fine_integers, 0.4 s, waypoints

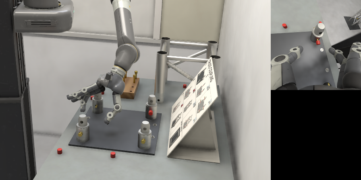R 254 -134 88, -49 -49 -72, -84 50 23, 88, tips 0 -56 177, 30 119 162, 0 55 179, -30 125 157. Base. Camera 238 -1446 775, 12 91 -41, 99 -11 4
25413,-13432,8782,12728,-20190,2207,8776,0,-5593,17658,3034,11909,16191,0,5513,17860,-3034,12451,15693,0,0,0

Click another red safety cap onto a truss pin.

25159,-15023,8963,9549,-21751,1510,9636,0,-6112,17635,3034,12493,15685,0,5913,17840,-3034,12445,15700,65,-1,-6
